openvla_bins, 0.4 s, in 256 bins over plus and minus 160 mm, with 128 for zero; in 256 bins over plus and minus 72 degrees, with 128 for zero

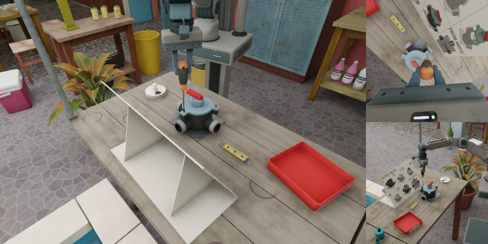R -1 -165 692, 3 76 65, -98 15 -12, 30. Camera 581, -3 -76 -65

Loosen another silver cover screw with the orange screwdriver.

127 128 127 125 58 69 47
